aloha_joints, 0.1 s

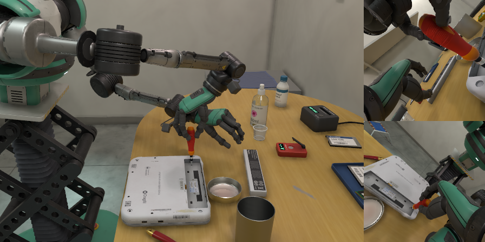R joints 96 23 -106 62 117 -108 -148, 489 -165 123, -2 0 -100, -99 -12 2, 13, tips 14 33 124, 24 57 125, 5 64 125, -10 43 56, -22 42 51. L joints 32 2 -42 75 -6 -11 8, 618 -116 70, 68 -27 -69, -45 59 -67, 44, tips 15 -17 124, 23 -76 125, 6 -76 125, -10 -40 66, -22 -39 59. Torso joints 242. Camera 439 -1012 574, 2 90 -43, 100 -3 0
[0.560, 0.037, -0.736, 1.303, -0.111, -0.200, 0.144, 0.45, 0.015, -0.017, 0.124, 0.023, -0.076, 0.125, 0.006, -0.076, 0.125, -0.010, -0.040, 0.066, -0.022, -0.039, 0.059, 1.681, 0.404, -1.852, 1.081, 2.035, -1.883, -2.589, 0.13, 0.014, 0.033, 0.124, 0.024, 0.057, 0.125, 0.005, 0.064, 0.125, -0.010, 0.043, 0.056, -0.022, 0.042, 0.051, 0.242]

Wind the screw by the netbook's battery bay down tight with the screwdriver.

[0.561, 0.035, -0.737, 1.300, -0.111, -0.200, 0.144, 0.46, 0.015, -0.017, 0.124, 0.023, -0.076, 0.125, 0.006, -0.076, 0.125, -0.010, -0.040, 0.066, -0.021, -0.039, 0.060, 1.670, 0.415, -1.843, 1.076, 2.050, -1.867, -2.544, 0.00, 0.014, 0.058, 0.114, 0.023, 0.053, 0.123, 0.005, 0.044, 0.115, -0.010, 0.043, 0.055, -0.022, 0.042, 0.051, 0.242]
